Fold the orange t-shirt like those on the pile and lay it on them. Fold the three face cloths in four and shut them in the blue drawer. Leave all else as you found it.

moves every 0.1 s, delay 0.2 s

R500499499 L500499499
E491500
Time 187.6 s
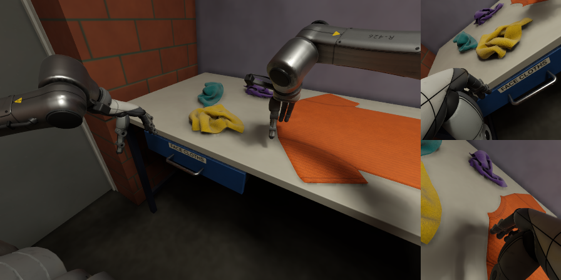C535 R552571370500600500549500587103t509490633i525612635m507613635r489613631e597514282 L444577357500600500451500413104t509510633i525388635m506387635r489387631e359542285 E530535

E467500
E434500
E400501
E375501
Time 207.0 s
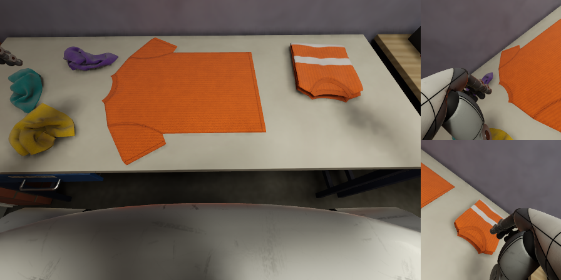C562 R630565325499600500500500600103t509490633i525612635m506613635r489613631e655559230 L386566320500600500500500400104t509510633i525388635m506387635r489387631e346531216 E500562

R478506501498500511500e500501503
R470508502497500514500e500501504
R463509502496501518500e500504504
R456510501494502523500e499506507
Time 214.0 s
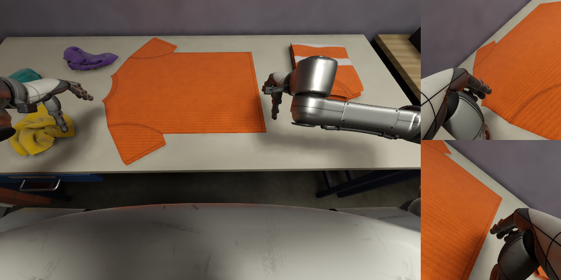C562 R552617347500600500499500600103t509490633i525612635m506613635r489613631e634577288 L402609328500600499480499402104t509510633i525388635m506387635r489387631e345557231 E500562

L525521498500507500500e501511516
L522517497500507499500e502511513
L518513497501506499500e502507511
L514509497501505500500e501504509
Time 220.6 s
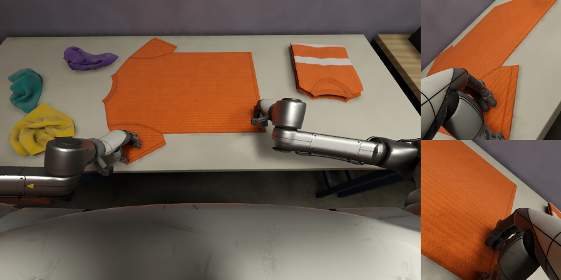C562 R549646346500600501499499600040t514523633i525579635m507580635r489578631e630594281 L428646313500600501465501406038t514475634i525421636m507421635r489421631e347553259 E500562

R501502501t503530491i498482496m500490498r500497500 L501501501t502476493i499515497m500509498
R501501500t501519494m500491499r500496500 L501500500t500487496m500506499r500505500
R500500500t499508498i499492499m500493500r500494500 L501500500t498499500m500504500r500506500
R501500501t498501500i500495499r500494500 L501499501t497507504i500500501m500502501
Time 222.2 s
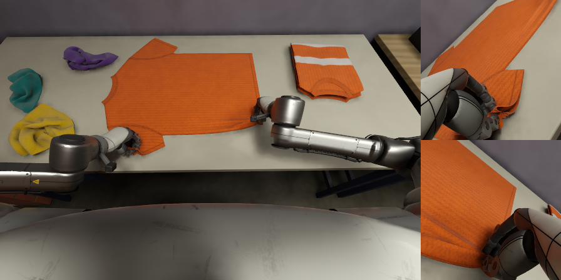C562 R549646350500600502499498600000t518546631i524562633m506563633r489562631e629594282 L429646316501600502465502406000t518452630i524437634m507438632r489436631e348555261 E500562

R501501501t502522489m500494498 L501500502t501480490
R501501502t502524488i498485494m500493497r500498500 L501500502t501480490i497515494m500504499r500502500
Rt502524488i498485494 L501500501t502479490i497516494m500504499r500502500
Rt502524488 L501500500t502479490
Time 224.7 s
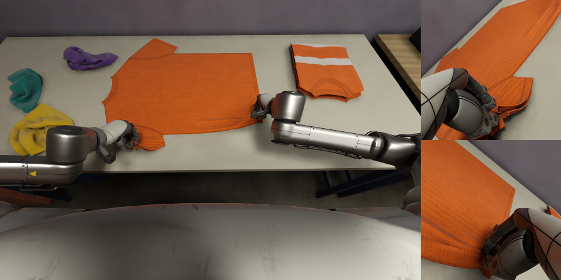C562 R549643351500600501499499600000t518546632i526560635m506561635r489557631e629592284 L430639320501600501467501406000t519451632i525437635m506441634r489443631e348549264 E500562

R501493502499500500500t503527487 L500481512499497500500t502476487e502482511
R500494502499500500500t503527487i495483493m500491496r500499500 L500482513500497500500t502476487e505476516
R500494503498500500500t503527487r500499500 L500482515500496500500t502476487e505476516
R501494503t503527487i495482493m499490496 L500483516499496500500t502476487e506482514
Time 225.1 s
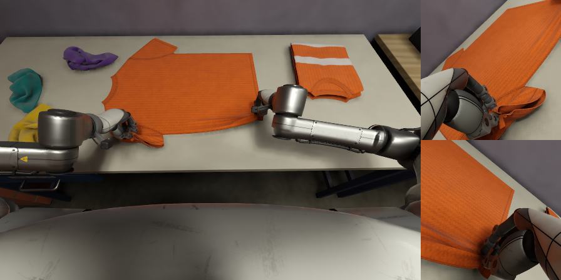C562 R549641352500600500499500600000t518546632i527560635m506561635r488556631e629589286 L430631325500600499471500404000t519451632i525437635m506441634r489443631e349541268 E500562

R501494503499500500500t503526487i497480492r500499500 L501483516498496500500t502476487e504487511
R500494503499500500500t503526487 L501484516498496501500t502476487e505491512
R500495503498500500500t503527486i496480491m500491495r500499500 L500485516499496501500t502476487e505493511
R500495504498500500500t503527486r500499500 L500486518499496500500t502476487e505492511
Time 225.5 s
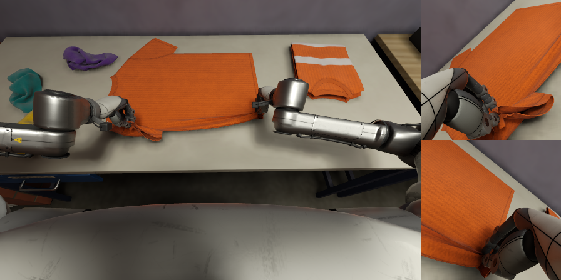C562 R549638354500600497499503600000t518547632i526561636m506559635r488555631e629587288 L429624332501600497477498403000t519451632i525437635m506441634r489443631e351534273 E500562

R500496504498500500500t503527486 L500487519499496500500t502476487
R500496504498500500500t503526487i498479491m500491496 L500488519499495500500t502476487
R501496504t503526487 L500489520499495500500t502476487
R501496504498500500500t503525487 L500491520499495501500t502476487i497520492
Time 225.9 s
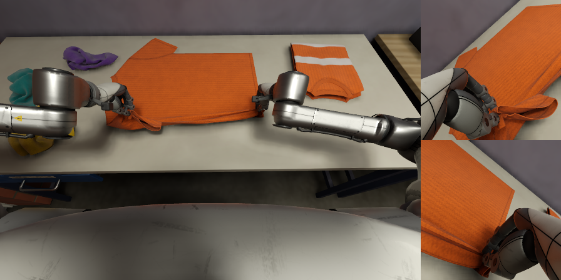C562 R549637356500600494499506600000t518549632i523562636m506559635r489554631e628586291 L429618340501600495483496402000t519451632i525437635m506441634r489443631e353531277 E500562

R501497504t502521488m500490495r500499500 L501492520499495501500t502476487
R500497504498500500500t502521489i493485493m500490495 L500493521499495500500t502476487
R500497504498500500500t502521489 L500494521498495500500t502475487m500508497r499501500
R500497505498500500500t502521489 L500495522498495500500t502475487
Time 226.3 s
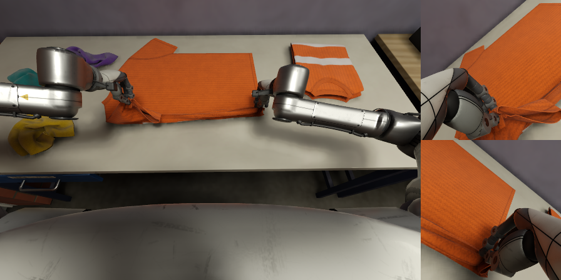C562 R549635358500600491499509600000t519554630i528557635m506559635r489554631e627584292 L429615350501600493492493401000t518451632i525438635m506441634r489443631e356530283 E500562

R501498505498500500500t502521489i496480491 L500496522499494500500t503475487r500501500e512497519
R501499504498500500500t502521489 L500497522499494501500t503475487i497520491
R500499504498500500500t502521488i499478490m500490495 L500499521499495501500t503474487
R500499505498500500500t502522488 L500501521499495500500t503474487
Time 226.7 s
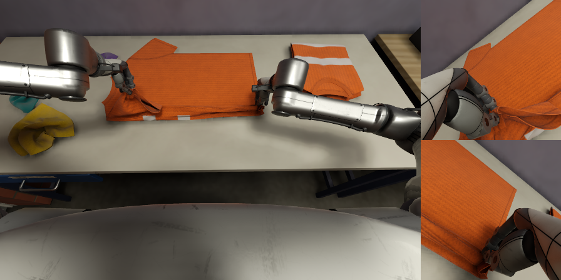C562 R549635360500599488499512599000t519553631i519561636m506558635r489553631e627583294 L429613360502599490500490401000t518451632i525438636m507441634r489444631e360529289 E500562

R500499505498500500500t502522488 L500502522499495500500t503474487
R500500504t502522488 L500503522499495500500t503474487
R500500504498500500500t502522488 L500503521499495500500t503474487
R501501504t502522488 L500505520499495501500t503474487i496521492
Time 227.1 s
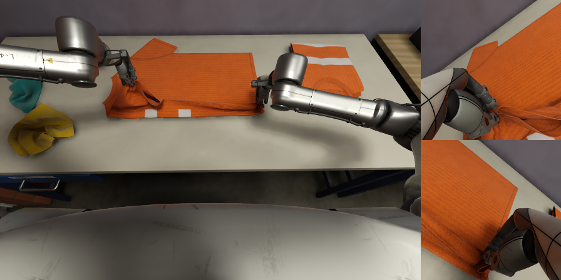C562 R549635362500599485499515599000t519553631i520561636m506558635r489553631e625582296 L429614368503599488506487401000t518451632i526438635m507441635r489445631e364530296 E500562

R501501504498501500500t502522488 L500507520499495501500t503474487m499509496r500501500
R500501504t502522488 L500508520499495500500t503474486i496521491
R500501504498500500500t502522488 L500509519499495500500t503473486e513506516
R500502503t502522488 L500511518499495500500t503473486i495521491r500501500e515505517
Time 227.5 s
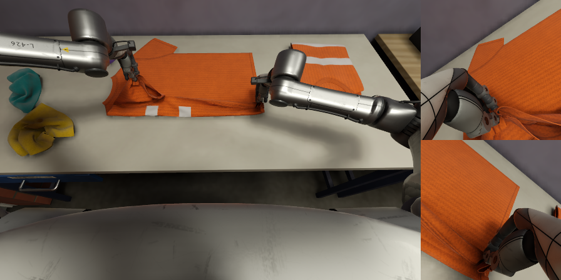C562 R549636364500598482499518598000t519553631i520561636m506558635r489553631e624582298 L429617378503599485514485402000t518451633i526438636m506441635r489445631e369533302 E500562

R500502503499500500500t502522488 L500511518499495501500t503473486e513508515
R500503503498500500500t502522488 L500512517500496501500t503473486e514511515
R500503503t502522488 L500514516500496500500t503473486m500510496
R500503503499500500500t502522488 L499515515499496500500t503473486
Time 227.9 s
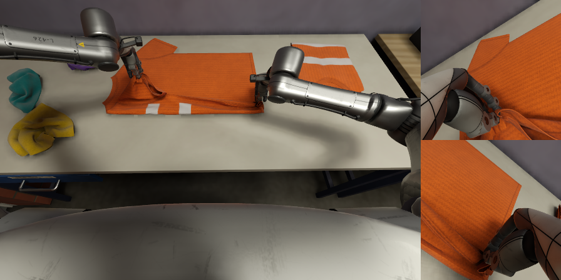C562 R549637366500598480499520598000t519553631i520561636m506558635r489553631e623582299 L429623386504598483521483404000t518451632i529440636m506441635r489446631e375536309 E500562

R500503503499500500500t502522488 L499515514499496500500t503473486
R500504503499500500500t502522488 L500515514500497500500t503472486m500510495
R500505502499500500500t502522488 L500516513500497500500t503472486
R501505502499500500500t502522488 L500517511500497501500t503472485r500501500
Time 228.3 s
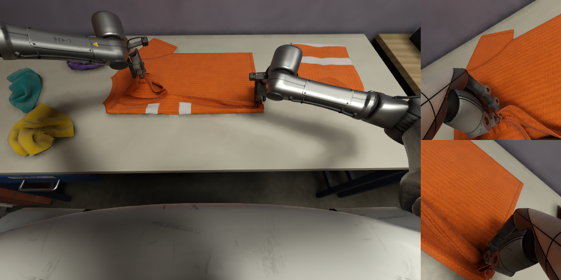C562 R549639367500597477499523597000t519553631i520561636m506558635r489553631e621582300 L429629393506598481526481405000t518451633i529441636m506441635r489446631e380540313 E500562

R501505502499500500500t502522488 L500518510500497501500t503472485
R500506502499500500500t502522488 L500519510500497500500t503472485
R500506501t502522488 L500518508500498500500t503472485
R500505500t502522488 L500514506500499500500t503472485
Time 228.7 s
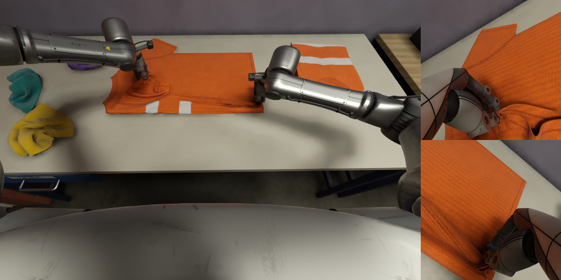C562 R549642369500597475499525597000t519553631i520561636m506558635r489553631e620583301 L429638399506598480531479407000t518451633i529440636m507441635r489447631e385547317 E500562

R500503500500500500500t502522488 L500509503500499500500t503472485
Rt502522488 L500504501t503472485
R500500499t502522488 Lt503472485
Rt502522488 Lt503472485
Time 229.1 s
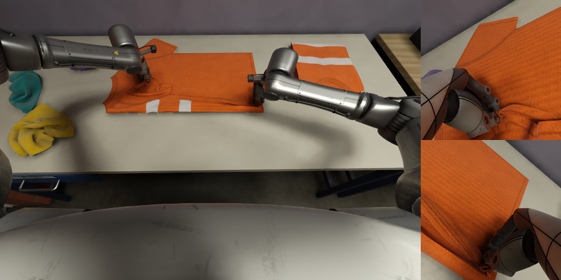C562 R549643369501597475499525597000t519553631i520561636m506558635r489553631e619584301 L428643401507598480532479408000t518451633i529440636m507441635r489447631e387550319 E500562

Rt502522488 L500499498t503472485
Rt502522488 Lt503472485
Rt502522488 Lt503472485
Rt502522488 Lt503472485
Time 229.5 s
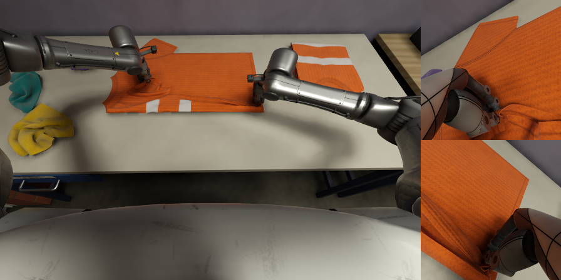C562 R549643369501597475499525597000t519553631i520561636m506558635r489553631e619584301 L429643401507598480532479408000t518451633i529440636m507441635r489447631e387550319 E500562

Rt502522488 Lt503472485
Rt502522488 Lt503472485
Rt502522488 Lt503472485
Rt502522488 Lt503472485
Rt502522488 Lt503472485
Rt502522488 Lt503472485
Rt502522488 Lt503472485
Rt502522488 Lt503472485
Rt502522488 Lt503472485
Rt502522488 Lt503472485
Rt502522488 Lt503472485
Rt502522488 Lt503472485
Rt502522488 Lt503472485
Rt502522488 Lt503472485
Rt502522488 Lt503472485
Rt502522488 Lt503472485
Rt502522488 Lt503472485
Rt502522488 Lt503472485
Rt502522488 L500499500501500500500t503472485
R500499499502500500500t502522488 L500499502502502501500t503472485
R500499499505500500500t502522488 L501499504504505501500t503472485e503501502
R500499499506500500500t502522488 L501499505505506501500t503472485
R500499499506500501500t502521488 L500498504505505502500t503473486i492519492
R500500499505500501500t501513494i502482493m500494497r500502500 L500499502504504501500t502482491i493514494m499507496r500498500
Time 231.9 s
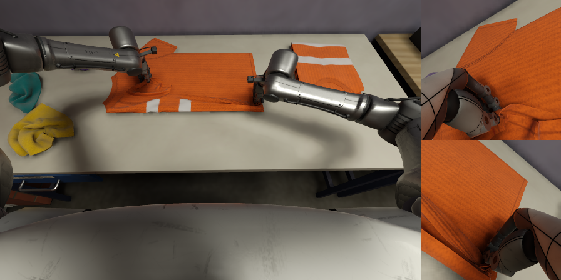C562 R549643370501598480499520598000t519553631i520561636m506558635r489553631e620585299 L429643403505599485527484405000t518451633i529440636m507441635r489447631e387550318 E500562

R500500500505500500500t499498501i503491497m500499499r500505500 L500499501504503501500t500497499i496506498m500502499r500495500
R500500500505500500500t497486503i503501499m500505500r500508500e501501498 L500499501504502501500t498510501i498498499m500496500r500490500
R500500500505500500500i500499499m500503500r500505500 L500499500504501501500t499508502i498501499m500499500r500494500
R500499500505500500500t497485503i500504500m500506501r500506500 L500499500504501500500t498511501i499497499m500495500r500494500
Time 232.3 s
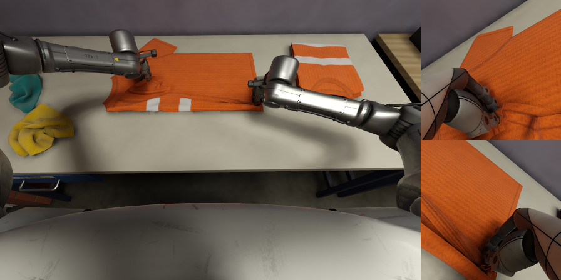C562 R549644370500599487499513599000t519552632i525560636m506558635r489557631e621586297 L429643404502599489523489403000t518452633i526439636m506441635r489444631e386552318 E500562

R500500499504500500500t499494501i500502500m500502500r500503500 L500500500504502500500t499505501i500498500m500498500r500498500
R500499499504500500500t499493501i500505500m500505500r500506500 L500500500504502501500t499505500i500495500m500495500r500495500
R500499500505500500500t500497500i500502500m500501500r500502500 L500499500504502501500t500501500i500498500m500498500r500498500
R500500500505500500500t499494500i500505500m500504500r500504500 L500499500504502501500t499504500i500495500m500496500r500495500
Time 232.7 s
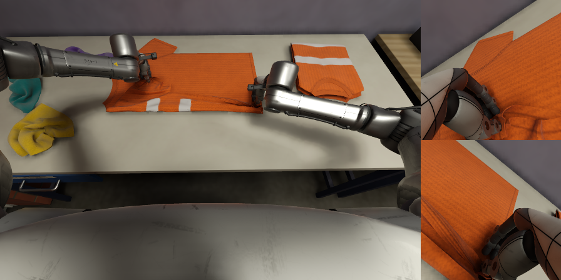C562 R549644371500600494499506600010t516537634i525563635m506564635r489564631e622588296 L429644405501600496521496402011t516463635i525437635m507436635r489436631e385553316 E500562

R500500500505500500500t499497500i500502500m500501500r500501500 L500500500504501500500t500501500i500499500m500499500r500498500
R500500500505500500500t499494500i500505500m500505500r500505500 L501500500504501500500t499504500i500496500m500496500r500495500
R500500500505500500500t499496500i500502500m500502500r500502500 L501499500505502501500t500501500i500499500m500498500r500499500
R500500499505500500500t499493499i500505500m500505500r500505500 L500499500505502501500t499505500i500495500m500495500r500496500
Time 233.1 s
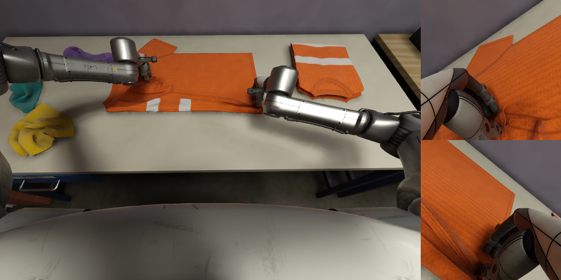C562 R549644372500600501499499600018t516532634i525567635m506566635r488567631e622590294 L428644406500600501519501402016t516466634i525433635m507433635r489432631e383555315 E500562

R500500500504500500500t499493499i500505500m500505500r500505500 L500500501504502501500t499505499i500495500m500495500r500495500
R500499504503500500500 L500499503
R500500509t499495500m500503500 L500499507t500501500i500499500m500499500r500499500
R500500514r500501500 L499499510501501500500t500502500i500498500m500499500r500499500
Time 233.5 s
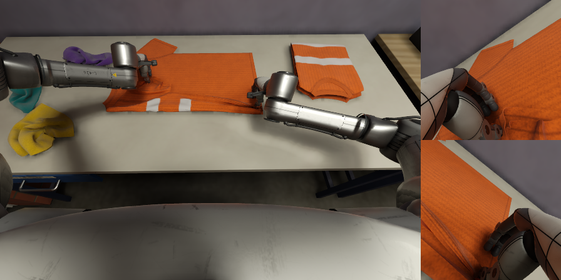C562 R549644372500600507499493600030t515526633i525573635m506572635r488573631e622592292 L429644407498600507516507402027t515471634i525428635m507428635r489427631e383557314 E500562

R499499517t500501500i500499500m500499500r500499500 L499499512m500499500r500499500
R499499517501500500500t501508499i500496499m500497499r500496500 L499499513501502500500e510500507
R499500516t501504501i500501500m500501500r500501500 L499498513m500499500r500499500
R499499515t500503500i500499500m500499500r500499500 L499498511501501500500m500499500
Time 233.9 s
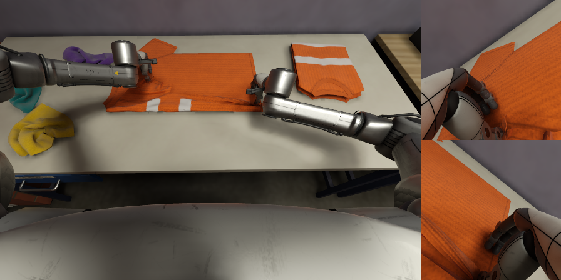C562 R549644379500600507499493600034t514523633i525573635m506573635r488574631e620591296 L428644412499600508515508401031t515473634i525426635m507426635r489425631e386558316 E500562

R500498514501500501500t500502500i500499500r500499500 L499499510501502500500t500501500m500499500r500499500
R500499513502500501500t500501500i500499500m500499500r500499500e494497508 L499499510
R500499512t500499500i500502500m500502500r500502500 L499498509501501500500i500499500m500499500
R500499511i500504500m500503500r500504500 L499498509501501500500
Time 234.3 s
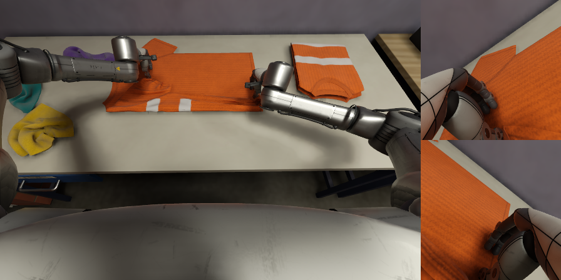C562 R548644386500600508499492600027t515528633i525572635m506572635r488572631e617591298 L428644417499600508512508401032t515473634i525425635m507425635r489424631e389558318 E500562

R501499510t500498500m500503500r500504500 L499499508501502500500
R501499509501500500500 L499499507501502500500
R501498508t500499500i500501500m500501500 L500499506t500501500i500499500r500499500
R501498506m500501500 L500498505501501500500
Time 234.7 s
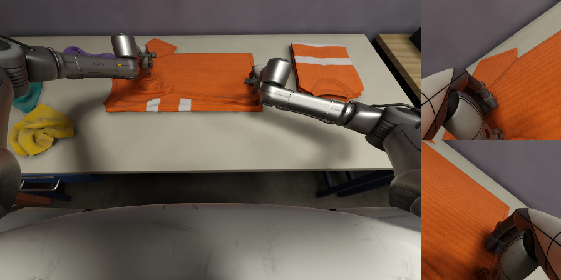C562 R548644391500600509499491600032t515526634i525575635m506575635r488576631e615590301 L427644421499600509510509401033t515474634i525425635m507424635r489424631e391559319 E500562

R501498505t500498500i500501500m500501500r500501500 L499497504501502500500t500502500m500499500r500499500
R501494504m500501500 L499494503500502500500r500499500
R502488503499500500500i500502500m500501500r500502500 L499489503499502500500i500499500m500498500r500499500
R503482503m500501500r500501500 L498482503498502500500r500499500
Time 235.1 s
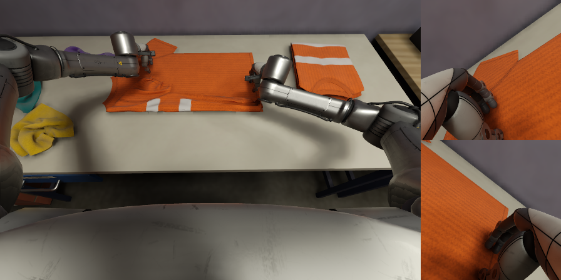C562 R549644394500600510499490600035t514525634i525576635m506576635r488577631e614589302 L427643424500600510507510401035t514475634i525424635m507424635r489423631e392558320 E500562

R503477503498500500500t500499500m500502500r500501500 L498476503498503500500t500501500i500498500r500498500e505478506
R504472503 L499472502498503500500m500499500r500499500
R504471502498500500500t500498500i500501500r500501500 L499471501498502500500t500501500r500499500
R503476501 L499476500
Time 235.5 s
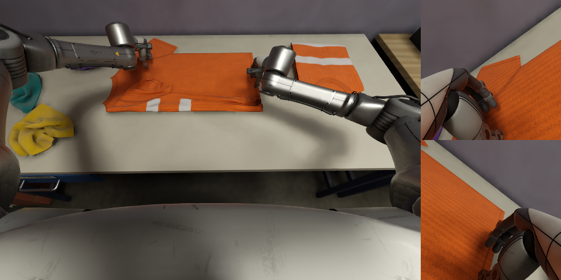C562 R550636396500600508499492600037t514524634i525578635m506578635r488578631e616584304 L426636426500600507503507400038t514476634i525422635m507422635r489421631e392550322 E500562

R502483500499500499500 L498482500499501500500
R501490499
hold
L501499498
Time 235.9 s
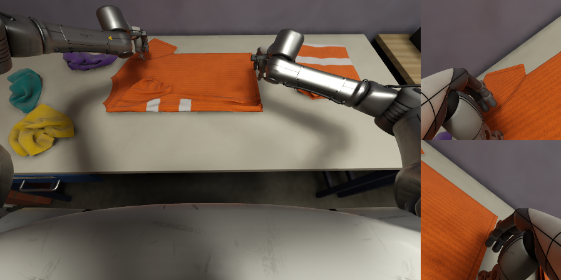C562 R551627396500600506498494600040t514523634i525579635m506579635r488579631e617579306 L426627426500600506501506400039t514477634i525422635m507422635r489421631e392544322 E500562

hold
R500499498t500501500i500499500m500499500r500499500 L499498496i500499500r500501500
R499499494499499500500t500503500 L495499488i500501500
R498500490499498500500t500509499i500496499m500497499r500498500 L489499477t500499500m500502500r500502500
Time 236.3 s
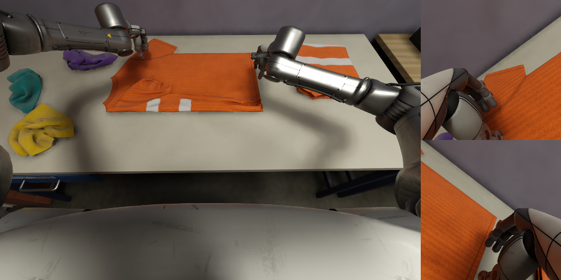C562 R551627396500600506499494600040t514523634i525579635m506579635r488579631e617579306 L426627426500600505501505400039t514477634i525421635m507422635r489421631e391544321 E500562

R497500484499497500500t500501500i500498500m500498500e506497497 L483499466499501500500t500498500i500501500m500501500e474493482
R497499481499495500500t500504500i500497500m500498500r500498500 L479500458498501500500t501490498i500504499m500503499r500502500e469492477
R497500480499495500500t501512497i499493499m500496499 L479501456t500498500i500502500m500502500e471493475
R498502481499495500500t500500501i500500501m500498501r500497500 L480501458498500500500t500497500i500502500m500502500r500503500
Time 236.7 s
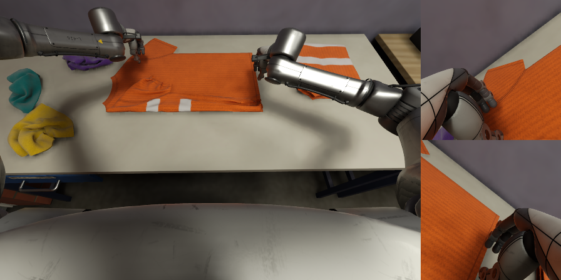C562 R550627390500600504494496600032t515527633i525576635m506576635r488577631e620578304 L419626413500600505500505400034t515473633i525423635m507423635r489423631e380541313 E500562

R498502482499495500500t499498501i500501501m500500501 L481501460t500488498i499507499m500505499
R498502483498495500500t499502500i500498500m500498500r500497500 L482502462498501500500t500500501i500501500m500502500r500503500
R498502483498495500500t500498501i500499500m500499500 L484503464498501499500t499502501m500500501
R497503484499495500500t500505499i500496499m500497499r500497500 L485502466498501499500t499498500i500501500m500502500r500502500
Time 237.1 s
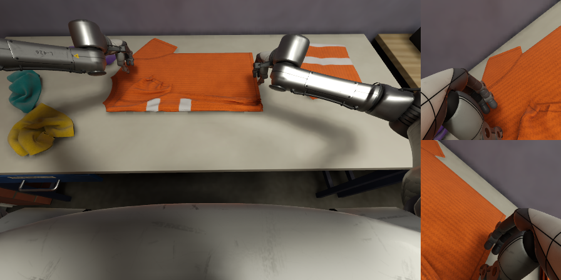C562 R549628384500600503487497599028t515530634i524574635m506574636r488574631e623578301 L412627398499600504500504400022t516466633i524428634m507427634r489426631e368539301 E500562

R497504484499494500500t500498501i501500500m500499500r500498500 L487502469498501500500t500501500i500500501m500501500
R499504485499495500500t500502500i500499500r500498500 L489503472498500500500t500499501i500503501m500504500r500503500e491494486
R499504486499495500500t501510497i499495499m500497499 L491503474498500500500t500502501i500503501r500502500
R499504487499495500500t500501500i500499500m500497500r500498500 L492503476498501500500t500494499i500503499m500502500r500503500
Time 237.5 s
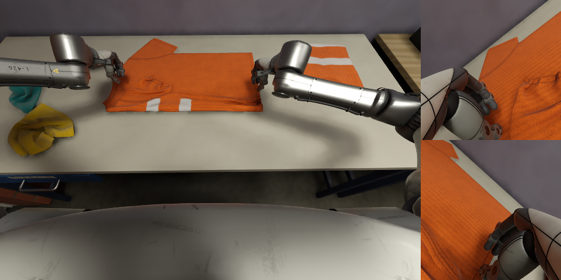C562 R548630376500600501479499598023t515532634i525571635m506572635r488571631e626578298 L405629384500600501499501400024t516468634i525428636m507429635r489429631e361537292 E500562

R498506488499496500500t499500500m500500501 L494505477499502500500t500499500i500502500m500501500
R499508488499497500500t500505499i500498500m500499500r500498500 L494508479t500496499i500503499m500501499r500502500
R499510488500497500500t500499501i500499501m500498500 L494511481500502500500t500491498i500507499m500503499
R499512489500497500500t499500500i500500501m500498499r500498500 L495514482t500499500i500502500m500503500r500502500
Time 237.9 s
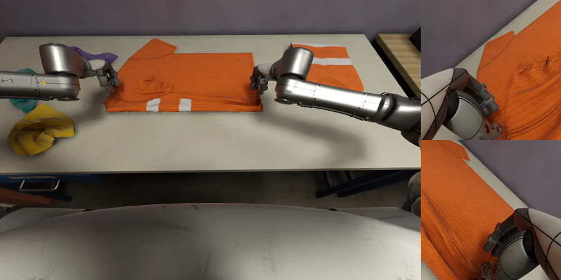C562 R547632372500600500473500596019t516535633i525569635m506570635r488569631e628579296 L402630375500600500498500400019t516466634i525431635m507431635r489431631e357537285 E500562

R499513490500497501500t500509497i500495498m500495499 L497516484499502499500t499500500m500500501
R499513491500497501500t500499501i500498500m500498501r500498500 L497516486t500495499i500503500m500502500
R500511493500498500500t499500500i500498499m500501500 L498512490500501500500t499503501i500499500m500499500
R500508494500498500500t500506498i499495499m500499499 L500509493t500497499i500503499m500502499
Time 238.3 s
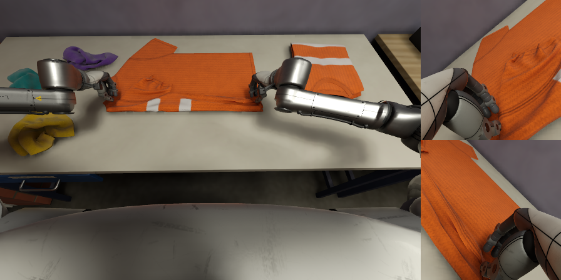C562 R546637368500600500469500595008t517541632i525565634m506566634r488567631e629582293 L400637368500600500495500400013t516463633i525434635m507433635r489433631e355540281 E500562

R500504497t499497501i500502501m501500500 L501505496500501500500t499505501i500498500m500501500
Rt500504499i500499500m500497500r500496500 Li500499501
Rt500508498i500496499m500496500 Lm500500501
R501499499t501511497r500496500
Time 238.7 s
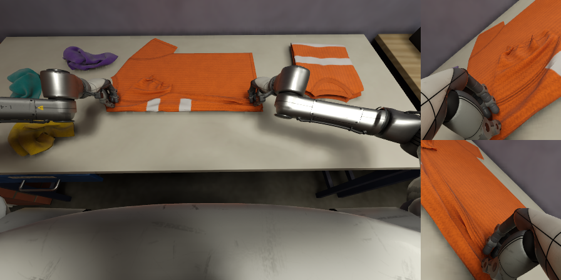C562 R546641366500600500467500594009t517540633i524565635m507566635r488565631e629583292 L400641366500600500494500400012t516463634i525435635m507434635r489433631e354542280 E500562

Rt500504499i500497499r500497500
R501500499t498488503i501505502m500503501r501500500 L500499499
R500501499r500505500 L500501499
R500503499r500505500 L500503499
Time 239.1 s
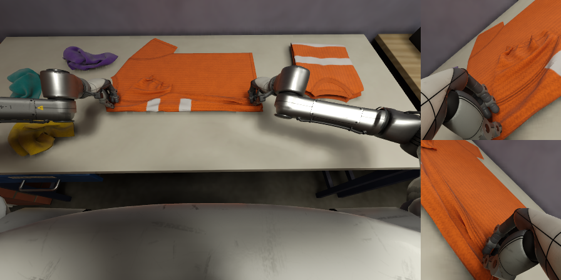C562 R546641366500600500467500594000t518547631i524561634m506562634r489561631e629583292 L400641366500600500494500400014t516464634i525434636m507434636r489433631e354542280 E500562

R501505499 L501504499
R501506499 L501505499
R500506499 L501505499
R500506499 L501505499
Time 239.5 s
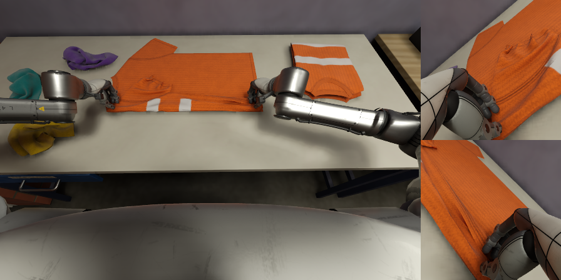C562 R546643366500600500467500594013t516536634i525565636m506565635r489566631e628585291 L400643366500600500494500400014t516464634i525434636m507434636r489433631e354543280 E500562

R501505499 L501505499
R501505498e499500501 L500505499
R501504498 L500503499
R501504497 L501502497
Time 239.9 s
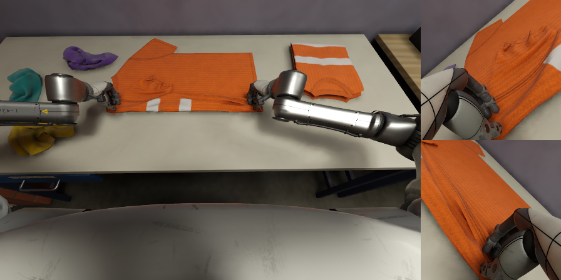C562 R546645366500600500466500594013t516536634i525565636m506565635r489566631e628586291 L400645366500600500494500400014t516464634i525434636m507434636r489433631e355545281 E500562

R501504496t500499501m500501501 L501502496t500500501
R501503493 L500502493t500501501
R502503490 L500501490
R502503488m500501501 L501501488
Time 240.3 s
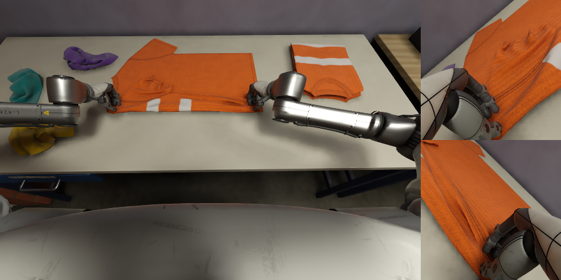C562 R546645366500600501466499594013t516535634i525565635m506565635r489566631e628586291 L400645366500600500494500400013t516463634i525434636m507434636r489433631e354546280 E500562

R501503488 L501502488i500501499
R501504488i499500500 L500502488t499503501
R501504488m500501501 L500501489i501501499
R501503488 L500501489e499497498
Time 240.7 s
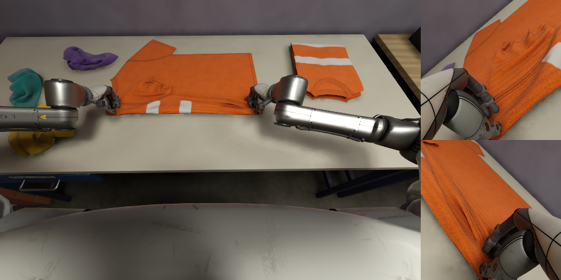C562 R546645362500600501467499594014t516535635i525566636m506565635r489566631e630586288 L400645361500600500494500400013t516463634i525434635m507434636r489433631e353546278 E500562

R501503488 L501502489t499503500m499500499
R501504488 L501502488t499504500
R501504488i501500500 L500501488
R501503490 L500501490i499500501
